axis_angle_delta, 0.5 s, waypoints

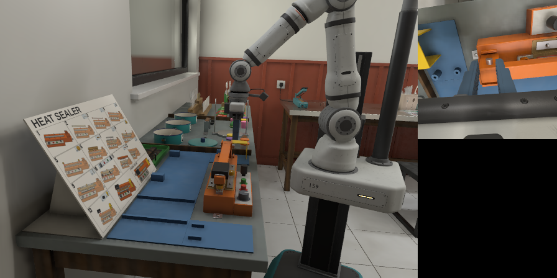R 202 -320 934, 1 -1 -100, 95 31 0, 24. Base. Camera 1154 49 1201, -86 -43 -27, -45 89 3

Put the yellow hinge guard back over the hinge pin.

position: -6.8 -1.8 -0.6; rotation: 0.00 0.00 -1.00 44.0; gripper: 7.6
base: 0.0 0.0 0.0
